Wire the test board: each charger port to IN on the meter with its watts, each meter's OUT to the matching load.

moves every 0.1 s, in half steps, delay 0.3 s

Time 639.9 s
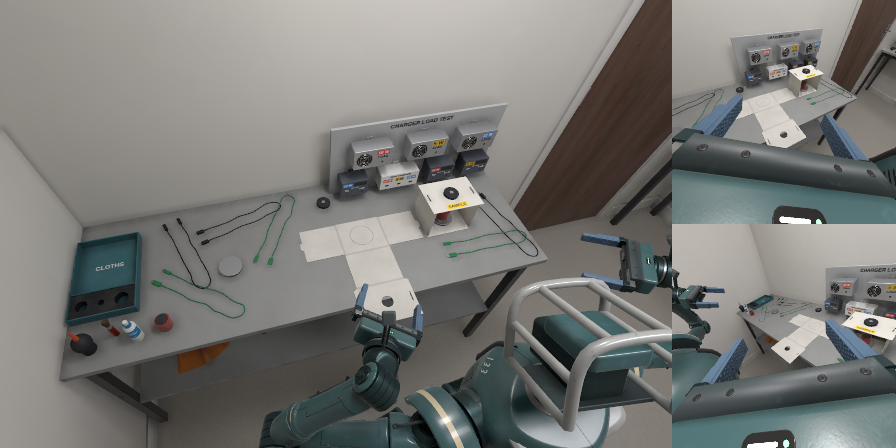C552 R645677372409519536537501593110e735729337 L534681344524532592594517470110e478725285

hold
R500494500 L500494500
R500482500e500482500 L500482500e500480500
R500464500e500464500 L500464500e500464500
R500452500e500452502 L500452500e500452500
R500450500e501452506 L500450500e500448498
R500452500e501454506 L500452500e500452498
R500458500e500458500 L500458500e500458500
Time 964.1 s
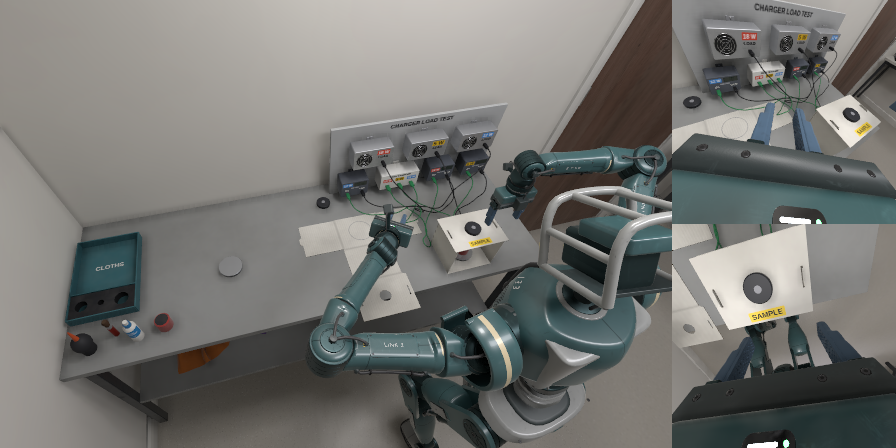C552 R631724429504599490596499528088e703666440 L551715432532538587594500466027e501684316

R493540475489500498500
R495524485494500499500
R497510494
R500504498
hold
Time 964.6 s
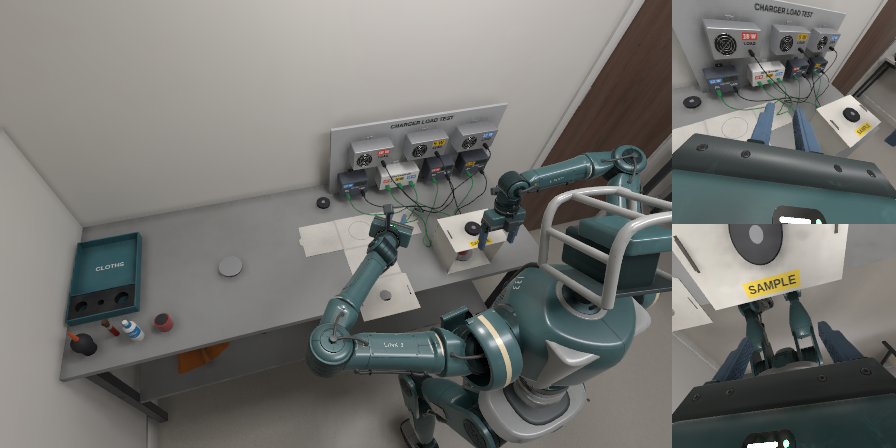C552 R628735418508597476596500529091e697671443 L551715432532538587594500466027e501684316

hold
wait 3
R500514502
R500532502
R500548502
R498558502
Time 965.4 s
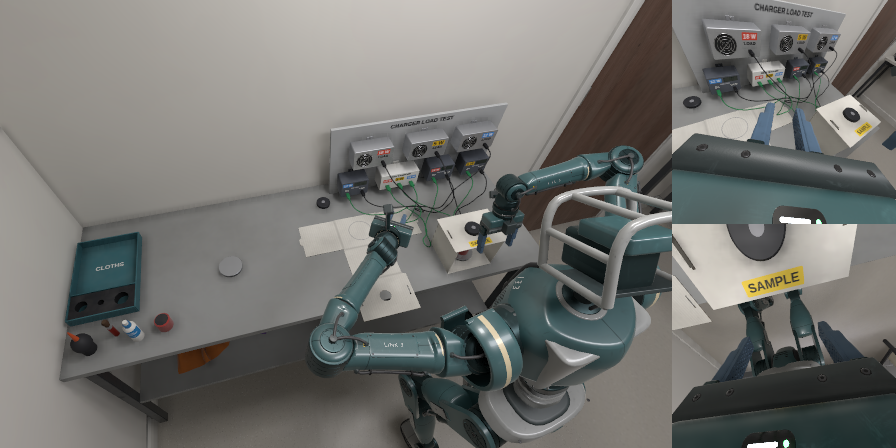C552 R628736417507597475596500528091e697671444 L551715432532538587594500466027e501684316

R498564502e485520509
R499562504e487522508
R498548511
R497530517
R496514521
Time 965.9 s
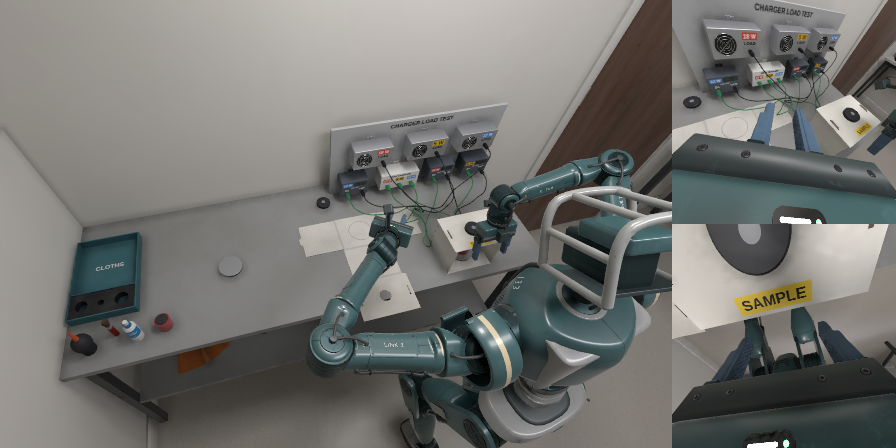C552 R628751418508597475596500528091e694677446 L551715432532538587594500466027e501684316

R495504525
R495500527
R493500530
R493500530
R493500530
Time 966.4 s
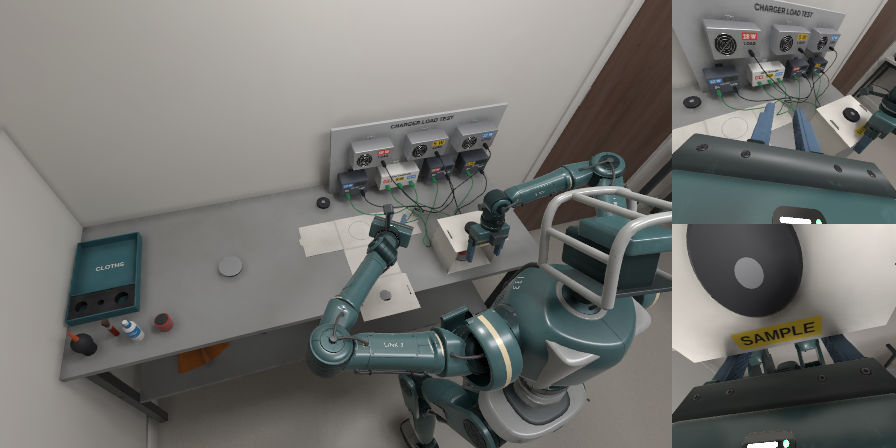C552 R627756423507597475596500528091e693680447 L551715431532538587594500466027e501684316

R493500528
R493500528
R493500530
R495500527
R496500521
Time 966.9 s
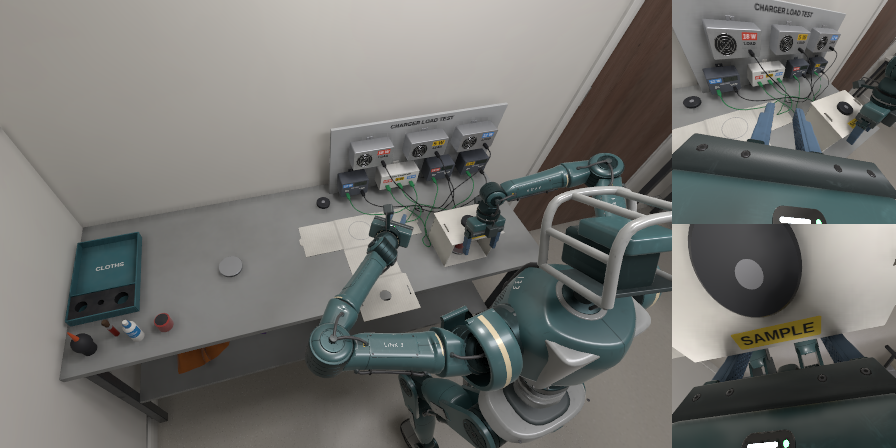C552 R625756430507597475596500528091e692681447 L551715431532538587594500466027e501684316

R495500515
R498500511
R499500504
hold
hold
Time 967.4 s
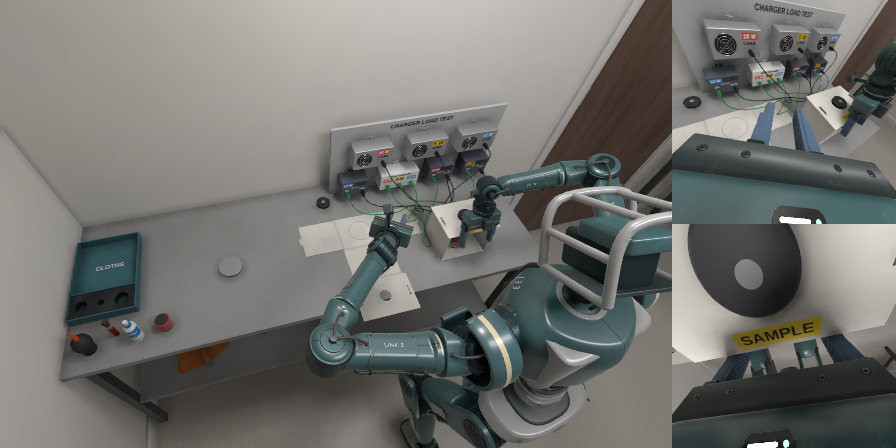C552 R624756436507597475596500528091e691682447 L551715431532538587594500466027e501684316

hold
hold
R500502500
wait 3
R499500506
R498500513
R498502521
R498502525
R499500527
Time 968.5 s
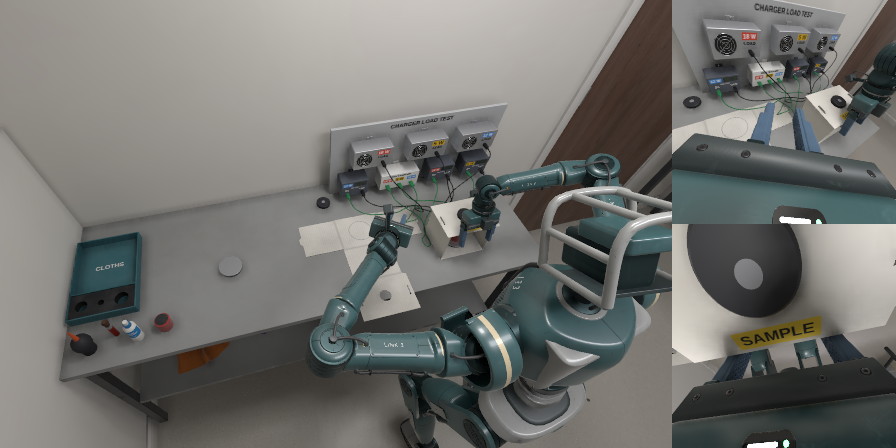C552 R624756437507597475596500528091e691682447 L551715431532538587594500466027e501684316

R497500527
R497500527
R497500525
R496500523
R494500523
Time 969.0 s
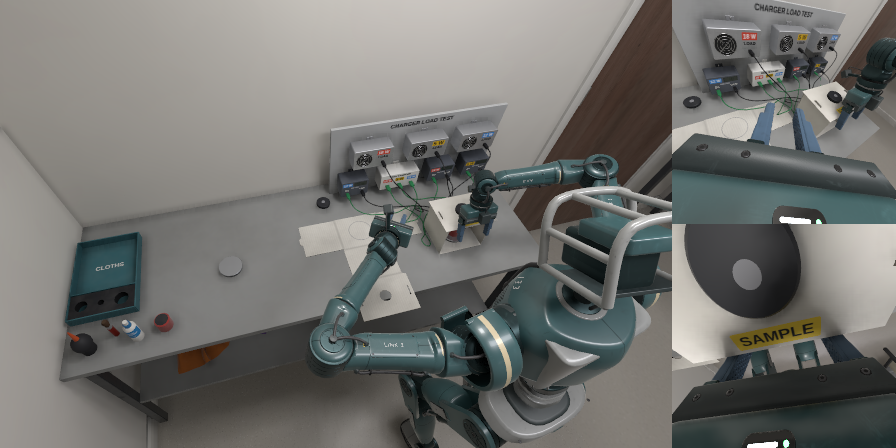C552 R623757444507597475596500528091e690683448 L551715431532538587594500466027e501684316

R494500523
R494500521
R494500521
R494500521
R496500523e488494500
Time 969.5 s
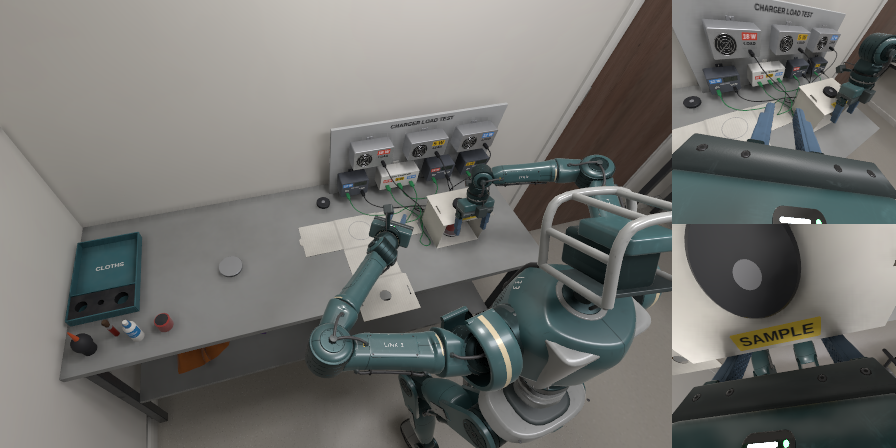C552 R622756450507597475596500528091e688684448 L551715431532538587594500466027e501684316

R496500523e488494500
R494500523e488504502
R494502521e488508502
R495502519e492500499
R496500513e492498499
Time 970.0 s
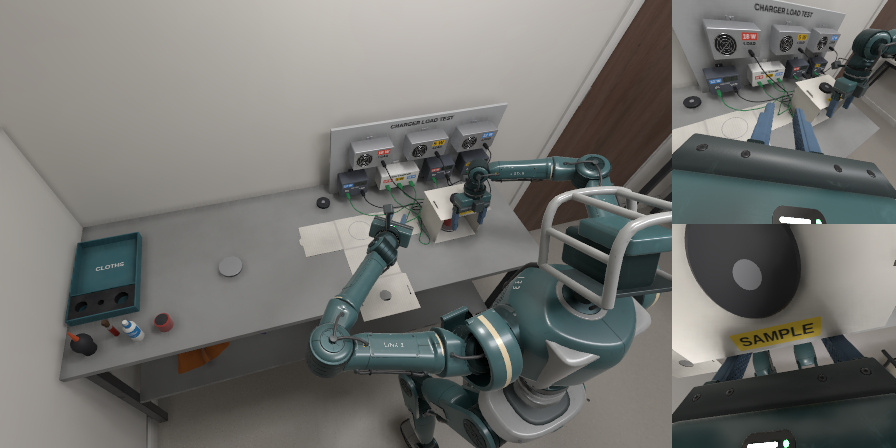C552 R620756455507597475596500528091e685684448 L551715431532538587594500466027e501683316

Re496502501
R500500502
hold
hold
hold
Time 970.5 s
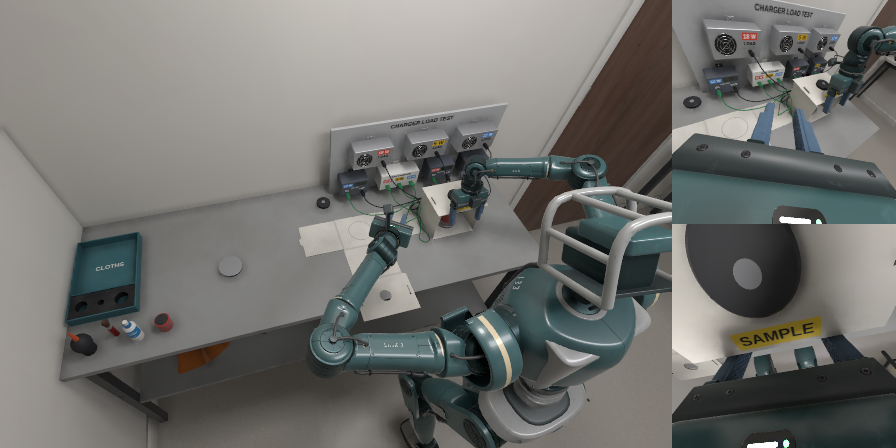C552 R619756459507597475596500528091e684684448 L551715431532538587594500466027e501684316

hold
hold
hold
hold
hold
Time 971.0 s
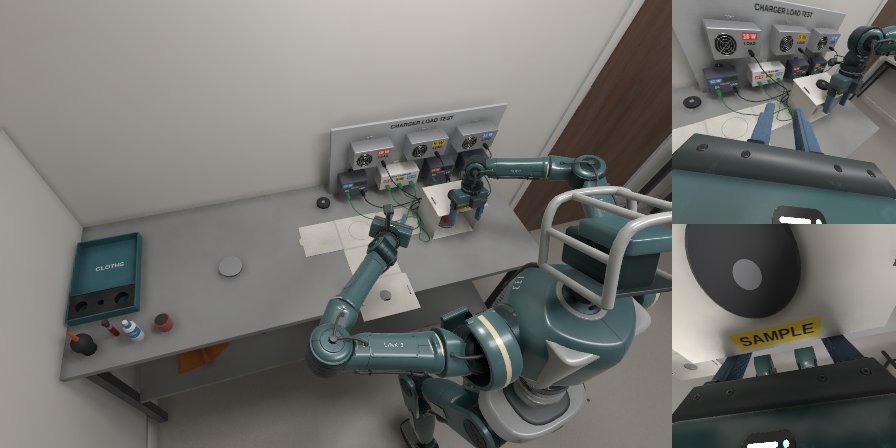C552 R619756459507597475596500528091e684684448 L551715431532538587594500466027e501684316

R501496496
R502492489
R507480480502500500500
R510468476506500501500
R513452481513500504500
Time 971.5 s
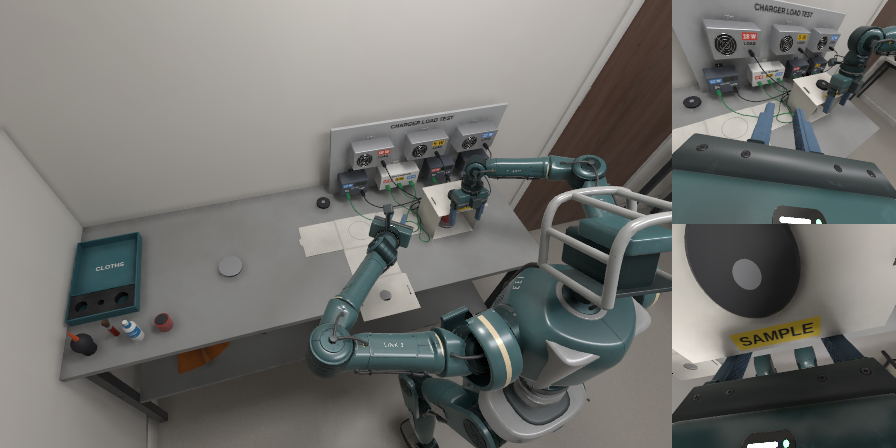C552 R620756458507597475596500528091e684684448 L551715432532538587594500466027e501684316

R514438487521500506500
R515426493528500509500
R514422499532500510500
R517428513534500510500
R517440525534500508500
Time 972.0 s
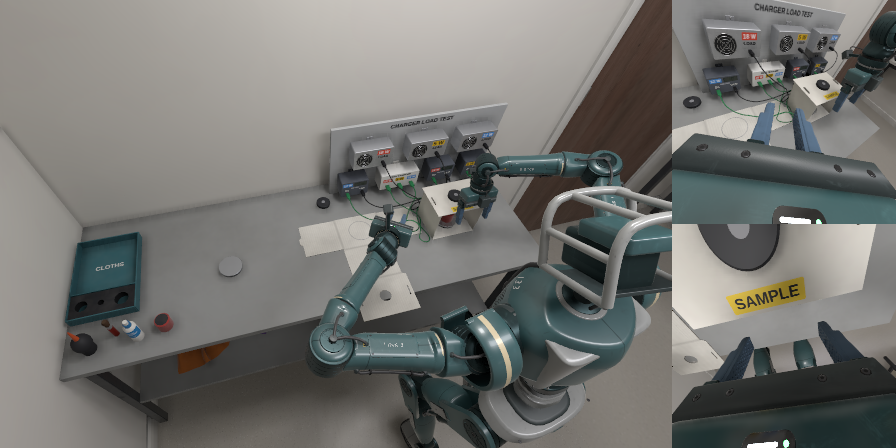C552 R623744454504599488596500528091e694675445 L551715432532538587594500466027e501684316

R519454537532500508500
R521464545532500508500e537482481
R522468551532500510500
R520468551534500510500
R522470553534500508500
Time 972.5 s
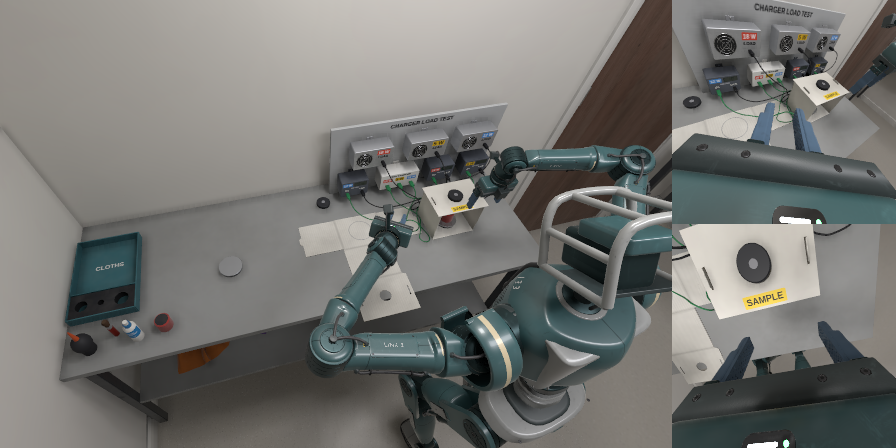C552 R627728459495598518596500528091e705667440 L551715431532538587594500466027e501684316

R522468553534500508500
R522466551534500510500
R522466551534500510500
R521468549532500508500
R519472545530500509500
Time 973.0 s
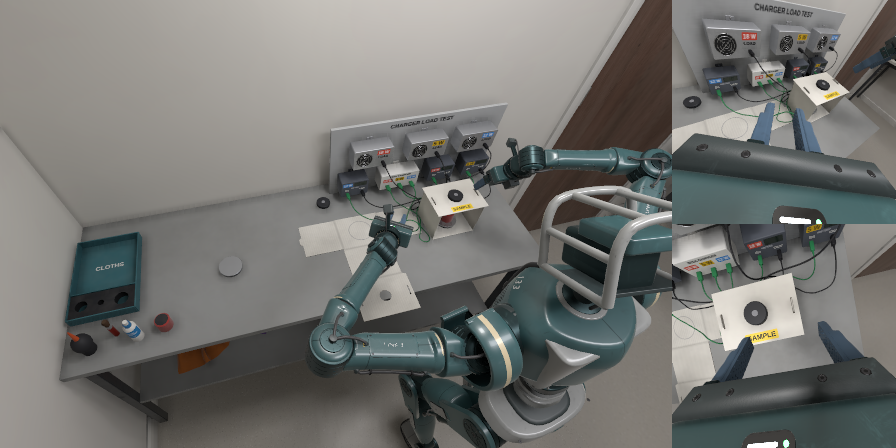C552 R633719473486587548596500528091e715668436 L551715432532538587594500466027e501684316

R514478534521500506500
R508486521515500503500
R504492511
hold
hold
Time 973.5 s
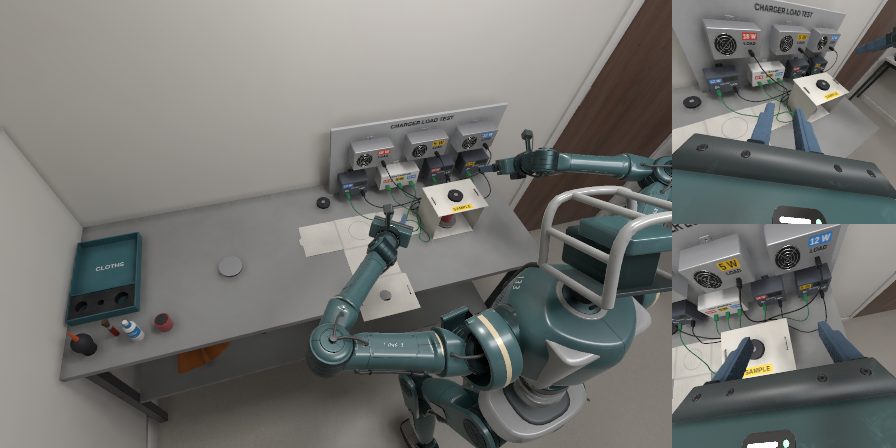C552 R637712484480571567596500528091e722671433 L551715432532538587594500466027e501683316

hold
hold
hold
hold
hold
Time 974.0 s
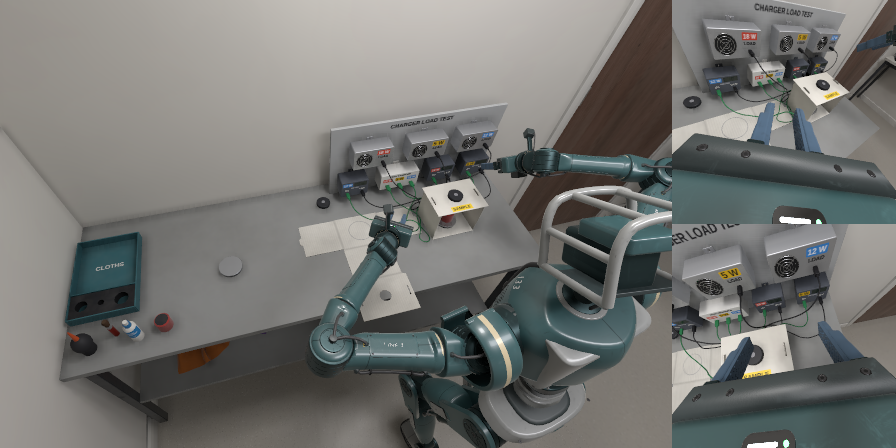C552 R638711485480570569596500528091e722671433 L551715432532538587594500466027e501684316

hold
hold
hold
hold
